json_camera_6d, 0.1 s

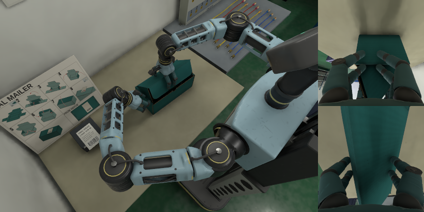R 27 -136 941, 0 47 88, -63 -69 36, 86, tips 18 -52 131, 19 50 131, -19 50 131, -19 -52 131. L -76 -22 932, 45 6 89, -63 -68 37, 24, tips 19 20 131, 19 -20 131, -19 -20 131, -19 20 131. Base. Camera 1722, -1 -48 -88
{"right": {"position": [0.027, -0.136, 0.941], "rotation": [-0.774, 0.559, -0.299, -0.634, -0.685, 0.359], "gripper": 0.086, "thumb": [0.018, -0.052, 0.131], "index": [0.019, 0.050, 0.131], "middle": [-0.019, 0.050, 0.131], "ring": [-0.019, -0.052, 0.131]}, "left": {"position": [-0.076, -0.022, 0.932], "rotation": [-0.627, 0.732, 0.267, -0.635, -0.678, 0.371], "gripper": 0.024, "thumb": [0.019, 0.020, 0.131], "index": [0.019, -0.020, 0.131], "middle": [-0.019, -0.020, 0.131], "ring": [-0.019, 0.020, 0.131]}, "base": [0.000, 0.000, 0.000]}

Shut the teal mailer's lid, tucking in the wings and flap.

{"right": {"position": [0.025, -0.136, 0.945], "rotation": [-0.774, 0.561, -0.294, -0.633, -0.683, 0.365], "gripper": 0.071, "thumb": [0.019, -0.045, 0.131], "index": [0.019, 0.041, 0.131], "middle": [-0.019, 0.041, 0.132], "ring": [-0.019, -0.041, 0.132]}, "left": {"position": [-0.075, -0.020, 0.936], "rotation": [-0.631, 0.732, 0.259, -0.632, -0.678, 0.375], "gripper": 0.025, "thumb": [0.019, 0.021, 0.131], "index": [0.019, -0.021, 0.131], "middle": [-0.019, -0.023, 0.132], "ring": [-0.019, 0.021, 0.132]}, "base": [0.000, 0.000, 0.000]}
